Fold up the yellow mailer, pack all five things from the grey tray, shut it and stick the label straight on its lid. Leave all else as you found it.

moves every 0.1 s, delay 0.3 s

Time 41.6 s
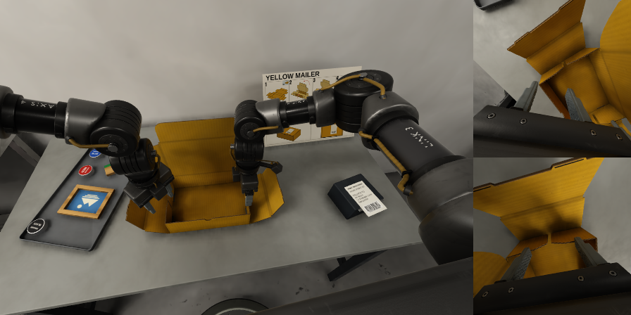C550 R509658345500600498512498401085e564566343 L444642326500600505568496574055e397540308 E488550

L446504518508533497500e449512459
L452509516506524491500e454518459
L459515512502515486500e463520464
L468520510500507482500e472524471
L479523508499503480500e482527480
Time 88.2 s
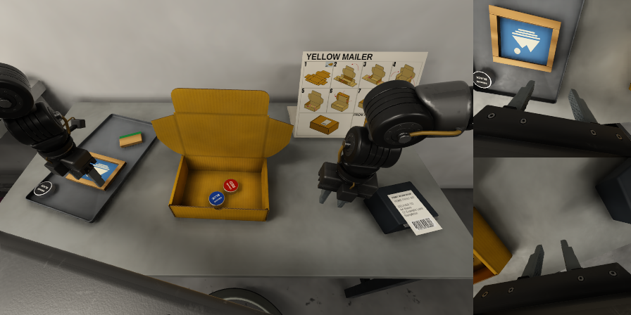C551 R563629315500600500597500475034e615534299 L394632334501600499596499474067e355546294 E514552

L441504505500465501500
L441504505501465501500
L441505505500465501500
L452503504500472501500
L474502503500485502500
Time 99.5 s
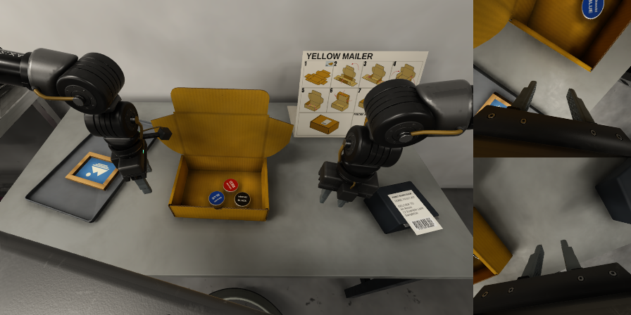C551 R563628315500600500597500475034e615534299 L438626330501600497531497405060e382536325 E514552

L464500540502463502500
L470500550502465503500e502497502
L475501555503467503500
L479503558503468503500
L483506558503469502500
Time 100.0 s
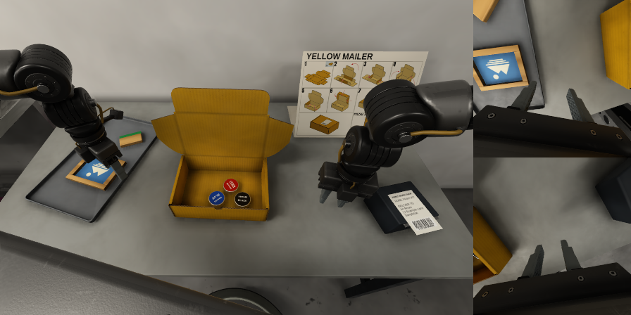C551 R563628315500600500597500475034e615534299 L415627340502600495583496444060e366540311 E514552

L486510559502469502500
L490513560502470501500
L494516560501470501500
L496517560501471501500
L499514549501477501500
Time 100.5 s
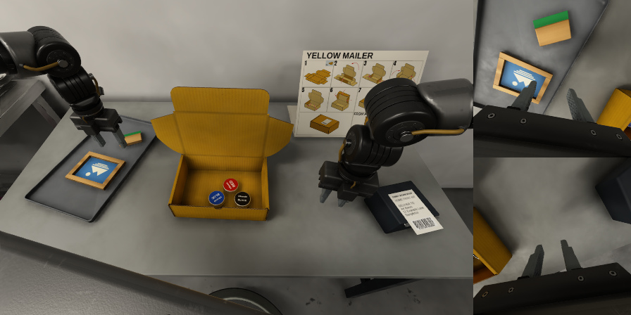C551 R563628315500600500597500475034e615533299 L404628367501600499600499496060e373540319 E514552

L501508527501488501500
hold
hold
hold
hold
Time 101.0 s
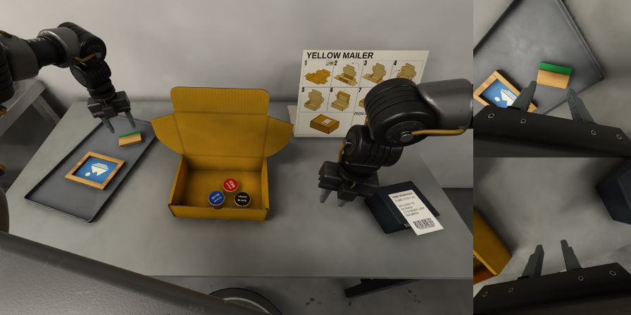C551 R563628315500600500597500475034e615533298 L401635390500600499593500536060e392545333 E514552

hold
L501500501
L501500500
L501500500
hold
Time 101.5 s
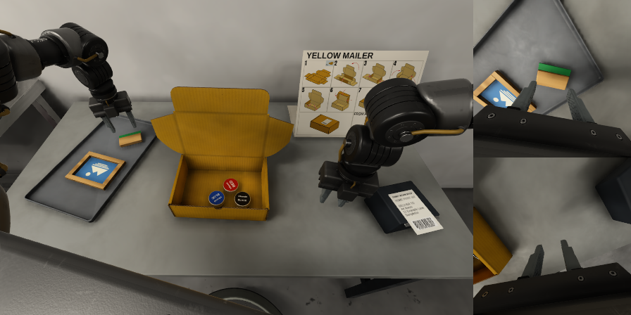C551 R563628315500600500597500475034e615533299 L401635390500600500593500536060e392546334 E514552

hold
L500506500500499500538
L500513500
L499518500
L499519500
L500520500
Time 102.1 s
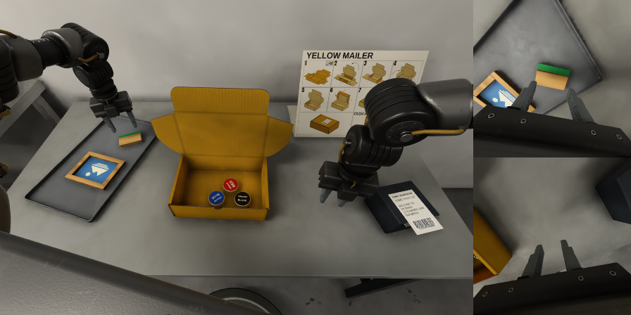C551 R563628315500600500597500475034e615533299 L402636391500600500593500536060e393546334 E514552

L500522499500499500500
L500521500
L500518500
L500511500
hold
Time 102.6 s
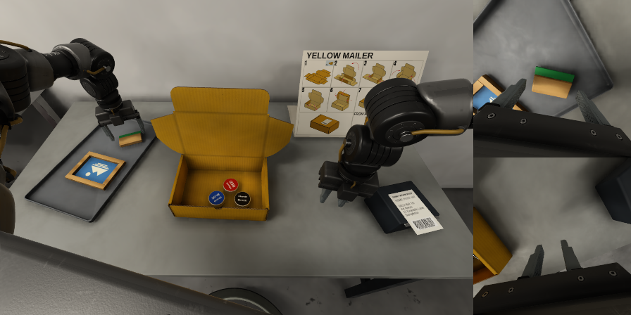C551 R563628315500600500597500475034e615533299 L401645391500600500593500537098e394552335 E514552

hold
hold
hold
hold
hold
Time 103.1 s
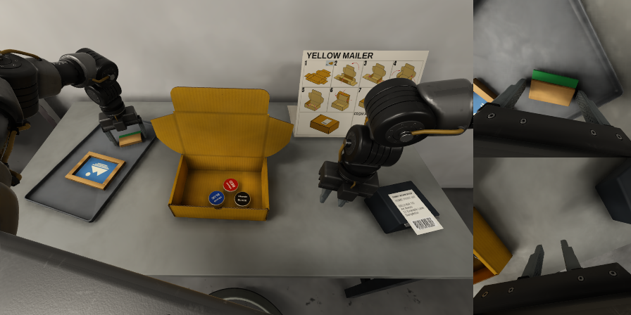C551 R563628315500600500597500475034e615533299 L401650391500600500593500538098e395555335 E514552

L499499499
hold
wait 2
L500500500500500500460
L500500500500500500460
L500500500500500500460
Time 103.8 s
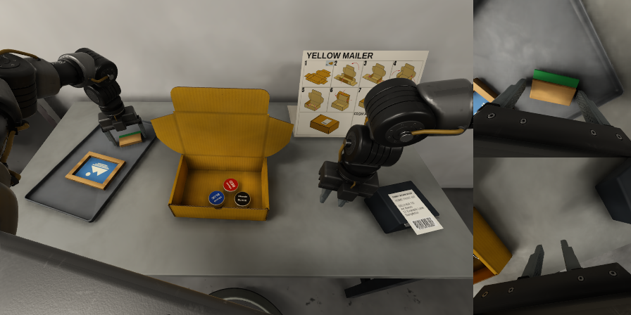C551 R563628315500600500597500475034e615533299 L401650391500600500593500538098e395555335 E514552

L501500500500500500460
L501500500500500500490
L500500499500500500490
L500499499500500500490
L500498500
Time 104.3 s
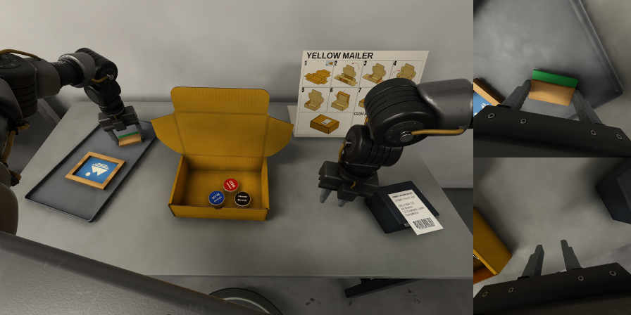C551 R563628315500600500597500475034e615533299 L401650391500600500593500538079e395555335 E514552

L500494500
L500479498500501500500e494483498
L501464494500503500500
L502457484500510500500
L503461470500516500500
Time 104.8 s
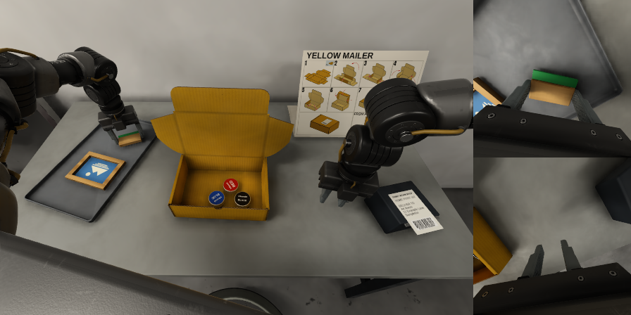C551 R563628315500600500597500475034e615533299 L401649390500600500593500538079e395554335 E514552

L504468458500523500500
L505474450500526499500
L507482444499529499500
L510488442498530499500
L515494441497531499500e475497474
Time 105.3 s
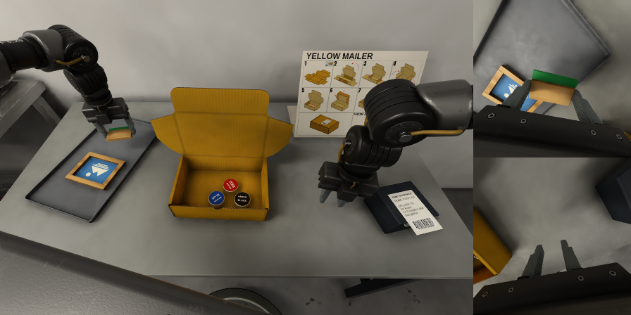C551 R563628315500600500597500475034e615534299 L402631378499600501599501515079e382542327 E514552

L520497443497531498500e481498479
L523499444496532498500
L526500445496532498500
L529501451497533498500
L533501460498534498500
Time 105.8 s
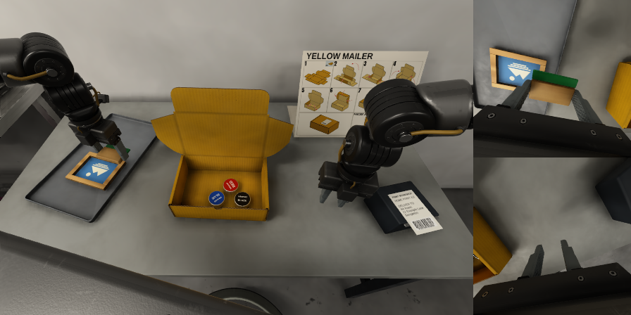C551 R563628315500600500597500475034e615534299 L409627351501600499594499465079e368539313 E514552

L539500471499535499500
L544500481500536499500e530490530
L550500490501537500500
L551500496502537500500
L553500499502535499500
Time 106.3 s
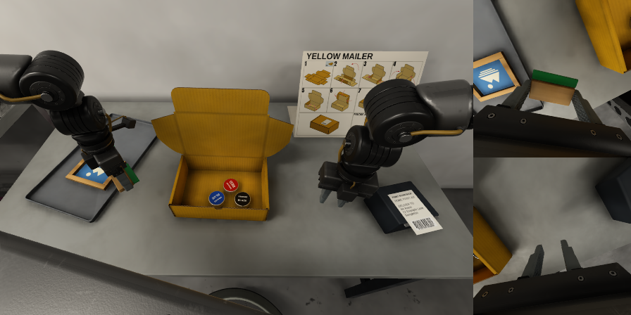C551 R563628315500600500597500475034e615534299 L425627332501600496561496421079e369539314 E514552

L553500502502532499500
L553500505502525499500e555494530
L555501508502517499500e557494527
L552505510501509499500
L546511511
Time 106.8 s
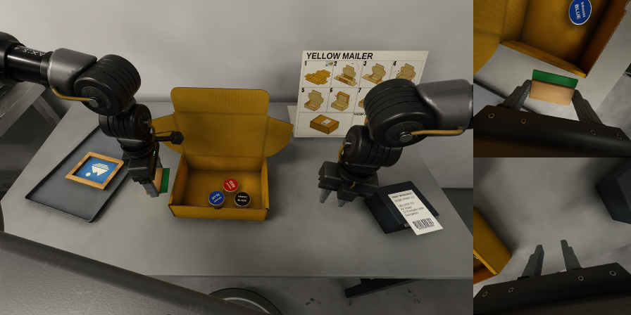C551 R563628315500600500597500475034e615534299 L449627330499600499507499400079e391535332 E514552

L529523508
L514536504
L503544501
L500544500
L499536500
